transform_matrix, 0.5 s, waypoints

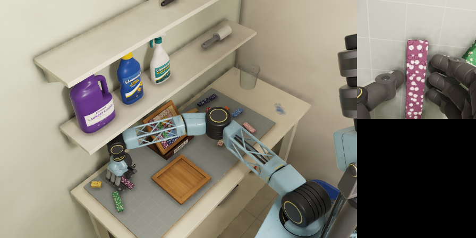R 857 167 35, 0 0 -100, 10 99 0, 36, tips 0 -30 175, 30 30 177, 0 30 177, -30 29 177. Base. Camera 25 853 1494, 41 -57 -71, -83 -56 -3
matrix: -0.994 0.105 0.003 0.857 0.105 0.994 -0.003 0.167 -0.003 -0.003 -1.000 0.035; gripper: 0.036; thumb: 0.000 -0.030 0.175; index: 0.030 0.030 0.177; middle: 0.000 0.030 0.177; ring: -0.030 0.029 0.177
base: 0.000 0.000 0.000

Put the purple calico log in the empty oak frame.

matrix: -0.995 0.105 0.003 0.857 0.104 0.995 -0.004 0.166 -0.003 -0.003 -1.000 0.034; gripper: 0.010; thumb: 0.000 -0.015 0.171; index: 0.030 0.020 0.176; middle: 0.000 0.020 0.176; ring: -0.030 0.021 0.176
